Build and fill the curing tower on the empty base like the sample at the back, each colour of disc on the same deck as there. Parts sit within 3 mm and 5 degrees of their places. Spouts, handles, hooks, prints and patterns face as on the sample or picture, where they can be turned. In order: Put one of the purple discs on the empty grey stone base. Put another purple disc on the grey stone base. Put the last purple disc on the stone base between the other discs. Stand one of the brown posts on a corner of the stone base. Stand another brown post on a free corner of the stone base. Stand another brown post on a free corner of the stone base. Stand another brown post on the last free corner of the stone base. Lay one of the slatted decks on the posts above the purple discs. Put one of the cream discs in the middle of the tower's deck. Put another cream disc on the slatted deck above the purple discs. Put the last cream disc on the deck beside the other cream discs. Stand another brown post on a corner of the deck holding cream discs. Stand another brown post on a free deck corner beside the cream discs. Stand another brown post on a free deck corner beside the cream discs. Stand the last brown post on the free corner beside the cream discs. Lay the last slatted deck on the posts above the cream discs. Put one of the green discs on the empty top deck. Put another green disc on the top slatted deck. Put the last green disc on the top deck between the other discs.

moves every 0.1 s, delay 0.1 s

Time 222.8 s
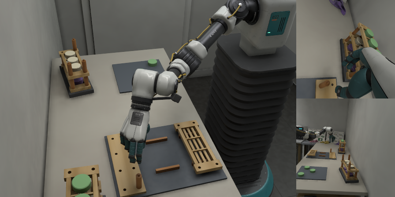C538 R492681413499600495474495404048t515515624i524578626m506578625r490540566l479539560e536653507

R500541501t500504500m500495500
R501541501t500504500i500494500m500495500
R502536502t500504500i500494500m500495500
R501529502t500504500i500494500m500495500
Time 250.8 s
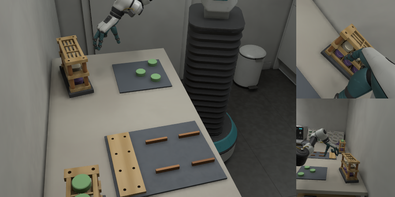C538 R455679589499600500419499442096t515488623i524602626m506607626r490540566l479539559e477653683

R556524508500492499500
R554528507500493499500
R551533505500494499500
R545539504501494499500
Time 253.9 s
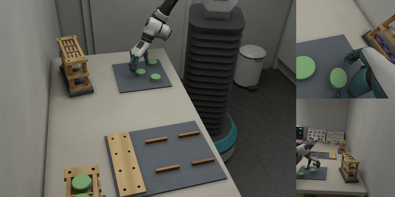C538 R489713593500600500429500429082t515497625i523593626m506595626r490540566l479539559e512694686

R501503500t500502500i500497500m500495500
R502502499t500504500i500497500m500495500
R502503499t500504500i500497500m500495500
R502507499t500503500i500497500m500495500
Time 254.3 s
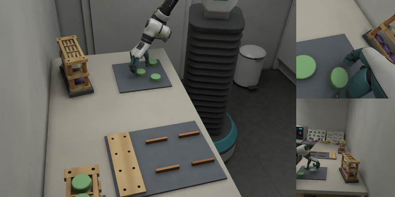C538 R489715593500600500429500429074t515501625i523590626m506588626r490540566l479539559e513695686

R501512500t500503500i500497500m500495500
R501512500t500504500i500497500m500495500
Ri500497500m500495500
Rt500503500i500497500m500495500
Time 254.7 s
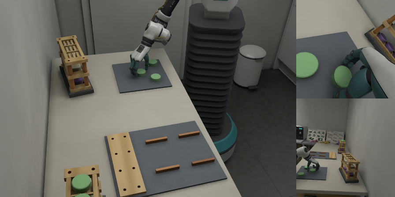C538 R489719593500600500429500429065t515505625i523586626m506582626r490540566l479539559e515696687

Rt500504500i500497500m500495500
Ri500497500m500495500
R501499500t500504500i500496500m500495500
Rt500504500i500496500m500494500
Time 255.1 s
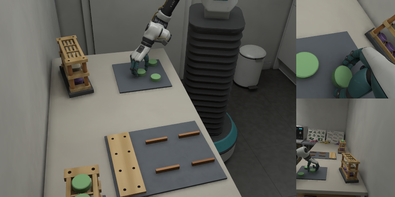C538 R489719593500600500429500429056t515508625i523582626m506576626r490540566l479539559e515696687

Rt500504500i500496500m500494500
Rt500504500i500495500m500494500
Rt499500500i500495500m500500499
Ri500494499
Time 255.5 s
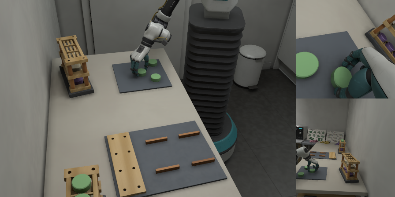C538 R489719593500600500429500429049t515510625i523577626m506572626r490540566l479539559e515696687

Ri500494499
Ri500494500
Rt500503500i501500500
Rt501510499i500499499m500497499r500500499l500500499
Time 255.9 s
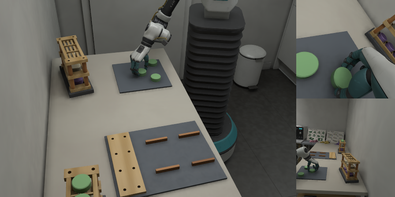C538 R489719593500600500429500429049t515509625i524572626m506573625r490540566l479539559e515696687

R501496500t501516499i499496499m500494499r500500497l501500497
R500488500t501517498i499492499m500493498
R497478498500501500500t501517498i499490499m500491498r500500497l501501497
R489465495i499489498m500490498r500500497l501500498
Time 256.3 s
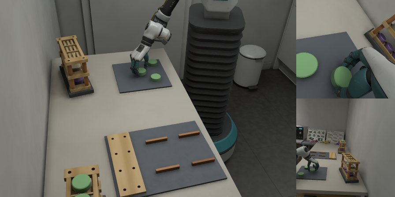C538 R489715593500600500429500430045t515513624i524573626m506573625r490540563l479539556e513694686

R480457491500502500500i499490498r500500497l500500498
R469454488500502500500r500500497l500500498
R462458486500503500500
R456462485500503500500r500501497l500501498
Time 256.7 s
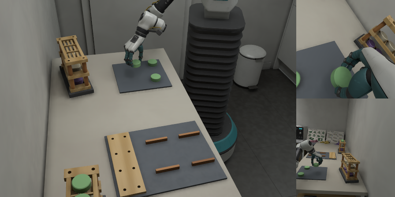C538 R478700589500600500427500432045t515512625i524572625m506572625r490540560l479540554e496682681

R454466485500503500500
R452468487500503500500
R451470489500504501500r500501498l500501499
R450471492500504501500
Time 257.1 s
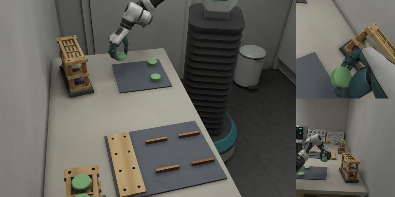C538 R459687584501600500424501435045t515512625i524572625m506572625r490541557l479541552e485669675

R450473495500504500500
R448472499500503500500r499501499l500501499
R448472502499503501500
R449471506499504501500
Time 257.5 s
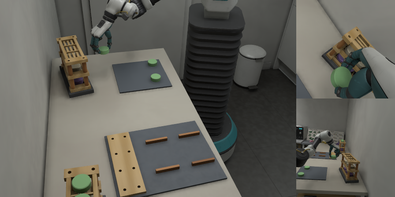C538 R438677583501600500421501438045t515512625i524572625m506572625r490542556l478542551e482661669

R450472509500504501500
R450472512500504501500
R450473515500503501500
R450475518500504501500
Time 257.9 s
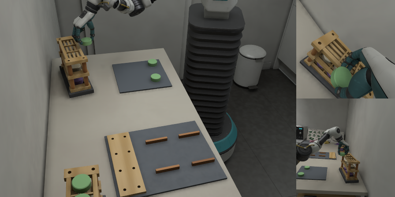C538 R418667587501600500418501442045t515512625i524572625m506572625r490542556l478542551e480653661

R452481519500504501500
R459492518500503501500
R468502515500502501500
R481512509
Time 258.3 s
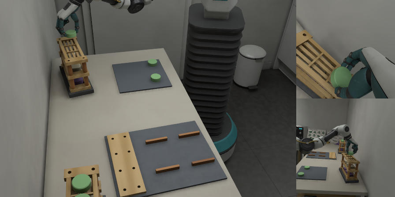C538 R401664594501600500416501446045t515512625i524572625m506572625r490542556l478542551e480645652

R493515504
R500511501
hold
hold
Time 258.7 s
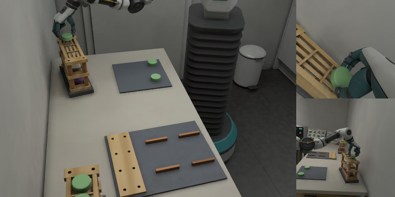C538 R398669594501600500416500446045t515512625i524572625m506572625r490542556l478542551e481646652

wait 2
R502498502
R503498503
hold
R503497503
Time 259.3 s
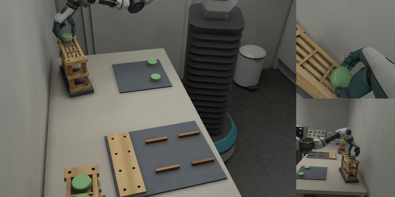C538 R398669595500600500416500446045t515512625i524572625m506572625r490542556l478542551e480646653

hold
hold
hold
R503503501501500501500
R503508502502500502500
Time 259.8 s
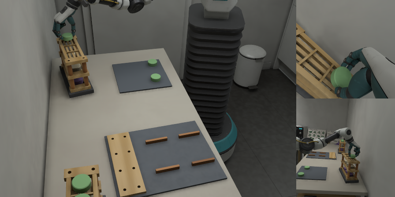C538 R398669595500600500416500446045t515512625i524572625m506572625r490542556l478542551e480647653

R503511502
R502510502
R502509501500500501500
R502507501
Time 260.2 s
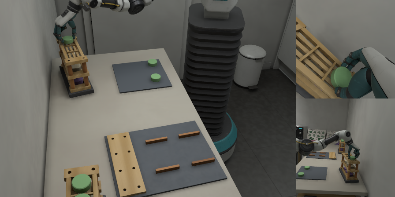C538 R398674595498600502416500446045t515512625i524572625m506572625r490542556l478542551e480649655

hold
hold
R502500501
hold
hold
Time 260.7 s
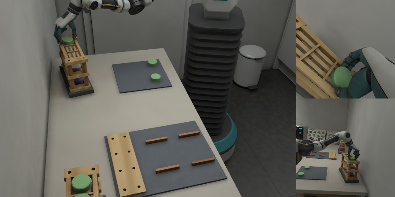C538 R399674595498600502416499446045t515512625i524572625m506572625r490542556l478542551e481650655

Rt501509499i499495499m500495498
R502499501t499500500i500499500m500499500
Rt500498500i500502500m500502500
R502498501t500496500i500505500m500505500
R502492501t500491500i500515500m500515500r500499502l500499501
R503484501t500487500i500520500m500517500r500498506l501498505
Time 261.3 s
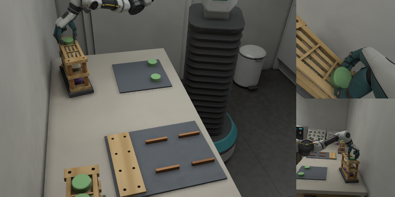C538 R398674595498600502416500446057t515507625i524578626m506578626r490542556l478542551e481649655

R508475498t500495500i500514500m500512500r500499505l500499503
R514471495500499500500t500501500i500504500l501498505
R526475487499496500500r500500502l501499504
R537484480500495500500t500503500r500500502
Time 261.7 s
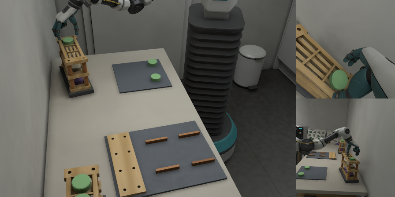C538 R403665592498600501417499445073t515502625i524591626m506590626r490541562l479539557e480648654

R546495476500494500500i500499500r500500502
R550503477500493499500r500500502l500500502
R553511481500492499500r500500502
R553515486499492499500r500500502
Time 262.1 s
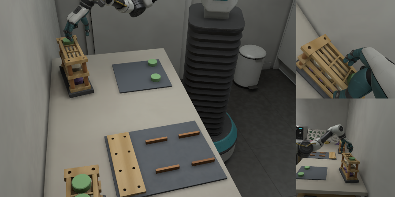C538 R421666583498600501422499437072t515504625i524590626m506590626r490541564l479539559e482655657

R554518493499493499500
R553520499499493499500
R551523505500493499500
R549526509500493499500
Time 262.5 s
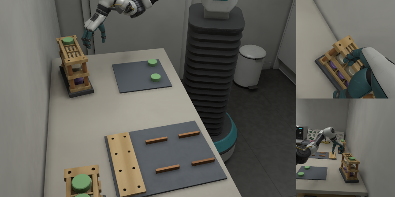C538 R441674582498600501428499430071t515504625i524590626m506590626r490541565l478539560e481659670

R546530513500494499500
R542535514500495499500
R537540514500495498500
R532544512500495498500
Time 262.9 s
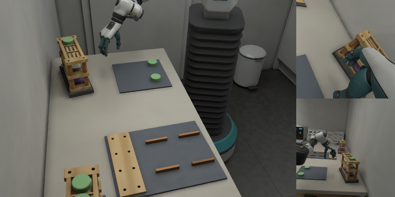C538 R457688587499600500434499425071t515504625i524590626m506590626r490541565l478539560e476651686

R524546509
R517547505499498499500
R511541502
R506531501500499500500
